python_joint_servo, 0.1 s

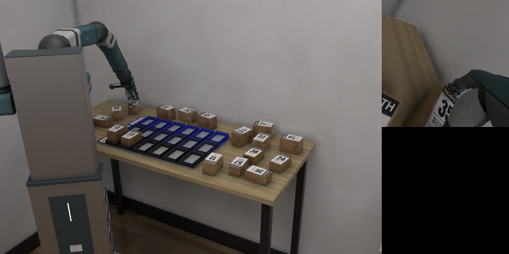R joints 21 84 60 -1 -12, 711 -245 53, -3 -12 -99, 98 -20 0, 96, tips 17 -11 123, 22 104 125, 3 98 125. Torso joints 862. Base. Camera -1471 -329 851, 91 -10 -40, -12 -99 -3
arm.servo_j([0.371, 1.465, 1.041, -0.018, -0.207])
arm.gripper.move(0.096)
arm.move_thumb(0.017, -0.011, 0.123)
arm.move_index(0.022, 0.104, 0.125)
arm.move_middle(0.003, 0.098, 0.125)
torso.move(0.862)
base.move(0.000, 0.000, 0.000)

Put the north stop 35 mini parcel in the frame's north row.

arm.servo_j([0.374, 1.378, 1.129, -0.020, -0.203])
arm.gripper.move(0.083)
arm.move_thumb(0.018, 0.008, 0.127)
arm.move_index(0.020, 0.094, 0.128)
arm.move_middle(0.003, 0.094, 0.125)
